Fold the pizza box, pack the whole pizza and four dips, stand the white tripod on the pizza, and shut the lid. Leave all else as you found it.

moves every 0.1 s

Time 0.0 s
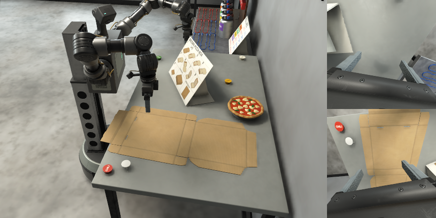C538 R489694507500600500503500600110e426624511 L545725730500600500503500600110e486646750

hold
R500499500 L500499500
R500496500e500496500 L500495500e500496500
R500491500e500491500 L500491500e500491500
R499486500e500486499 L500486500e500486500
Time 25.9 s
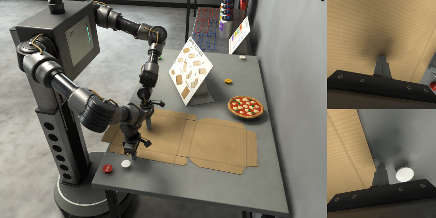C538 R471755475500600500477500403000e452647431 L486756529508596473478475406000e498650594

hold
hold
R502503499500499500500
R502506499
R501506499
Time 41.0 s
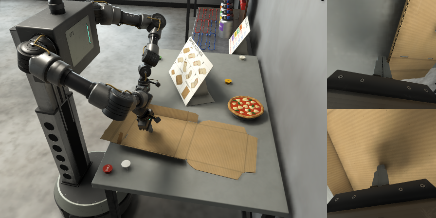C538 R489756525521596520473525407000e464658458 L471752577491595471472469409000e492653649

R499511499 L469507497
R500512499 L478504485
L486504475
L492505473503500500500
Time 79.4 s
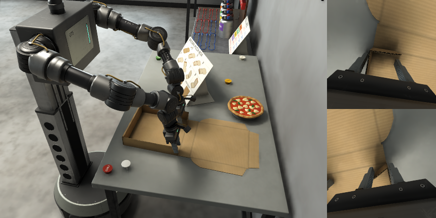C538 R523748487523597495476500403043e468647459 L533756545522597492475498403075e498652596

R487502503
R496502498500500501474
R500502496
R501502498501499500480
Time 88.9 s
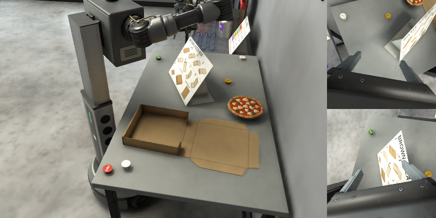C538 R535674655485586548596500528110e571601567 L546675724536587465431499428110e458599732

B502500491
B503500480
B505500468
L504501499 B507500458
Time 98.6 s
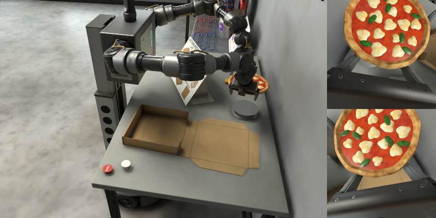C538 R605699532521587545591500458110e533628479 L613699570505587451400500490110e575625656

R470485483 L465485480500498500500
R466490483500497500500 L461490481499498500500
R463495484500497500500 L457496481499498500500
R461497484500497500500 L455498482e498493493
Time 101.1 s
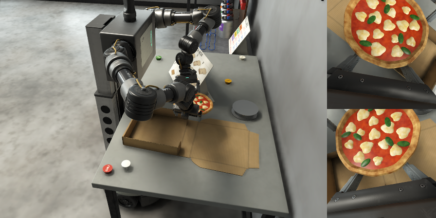C538 R538721515515587547595501469110e488640439 L540721554511587452403500478110e572633626

B497500497
B496500496
B495500494
B493500493
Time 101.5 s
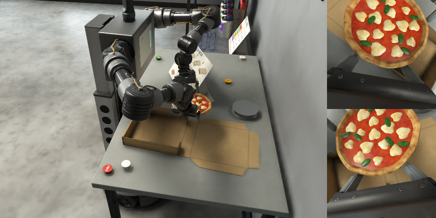C538 R535721515515587547595501468110e485640439 L538721553510587451402500479110e571633625

B492500492
B491500491
B490500490
B490500490
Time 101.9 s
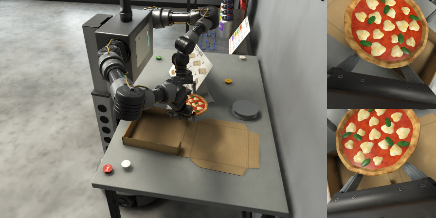C538 R529721513517587547594501466110e476640439 L533721552509587451402500482110e568633623

B490500491
B490500490
B490500490
B490500491
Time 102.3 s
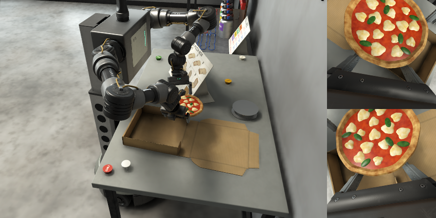C538 R523721512518587546593501463110e468640439 L527721550508587451401500484110e565633621

B491500492
B493500492
B494500493
B495500495
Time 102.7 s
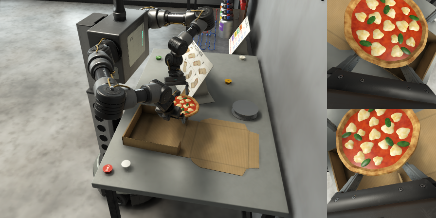C538 R517721511519587546592500461110e461640440 L523721549507587451401500487110e562633619

B496500496
hold
B499500499
B498500499
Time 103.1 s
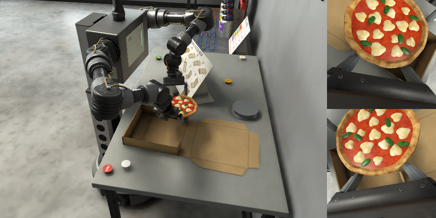C538 R516721511520587546592500460110e458640440 L521721549506587451401500488110e561633618

B497500498
B496500496
B495500495
B494500494
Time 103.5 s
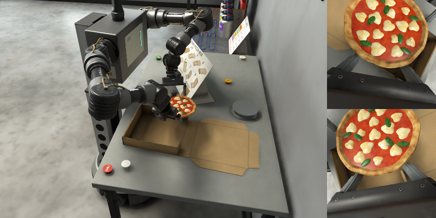C538 R513721511520587546591501459110e455640440 L519721549506587451401500489110e560633617

B492500492
B491500491
B491500491
B490500490
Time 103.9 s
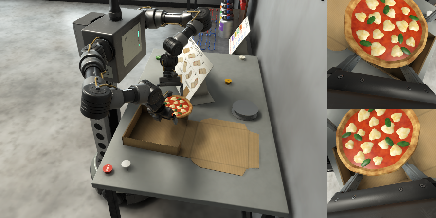C538 R508721510521587545590500457110e448640441 L514721548504587450400500491110e557633616

B490500490
B490500490
B490500490
B490500490
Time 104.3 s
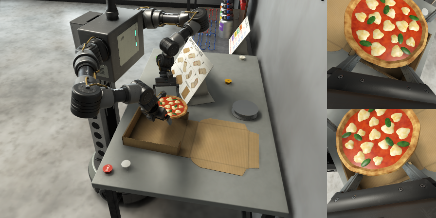C538 R501721509522587544589501454110e439640442 L509721547503587450400500494110e553633613

B491500491
B492500492
B493500493
B494500495
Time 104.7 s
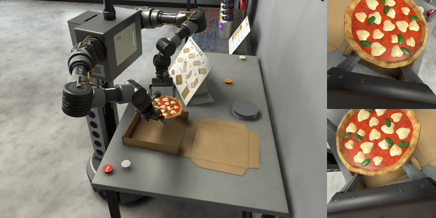C538 R495721509524587544588500452110e432640443 L504721546502587450400500497110e550633612

B496500496
B497500497
hold
B498500498
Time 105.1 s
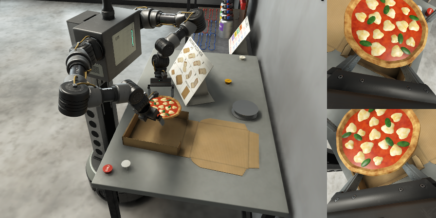C538 R493721509524587544587500451110e429640444 L502721546501587450400500498110e549633611

B496500496
B495500495
hold
hold
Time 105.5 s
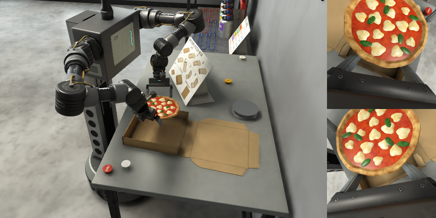C538 R490720509525587543587500450110e426640444 L500721546501587450400500499110e547633610

hold
hold
hold
hold
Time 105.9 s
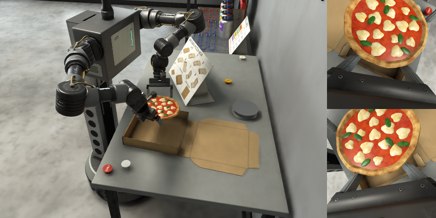C538 R491721509524587543587501450110e426640444 L500721546500587450400500499110e547633610

hold
hold
hold
hold
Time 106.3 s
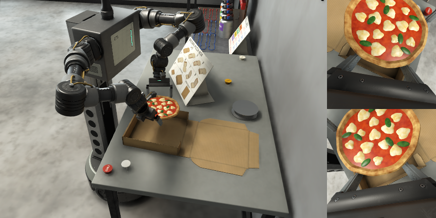C538 R491721509524587543587501450110e426640444 L500721546501587450400500499110e547633610

hold
R499513500 L499513500
R500527499 L500527499
R500534498 L500534499
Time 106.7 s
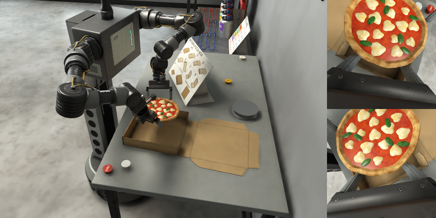C538 R490726509524587543587500450110e427644444 L500726546501587450400500499110e548639610

R501534498 L501534498
R500533499 L499533499
R499532499500499499500 L499532500
R499532500e506516502 L499532500e499529502
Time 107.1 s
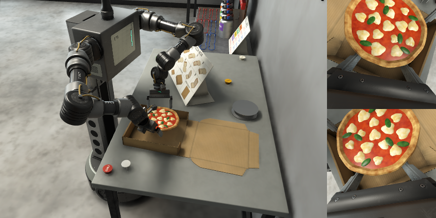C538 R491740508524586544587500451110e429652445 L500740545500587450400500499110e548653611

R499532500 L500532500e498528503
R500528500499500500500 L500528501e498523503
R500522500498501501500 L500522501502500500500e497517500
R499515499493500504500 L500515502508500500500e493503488
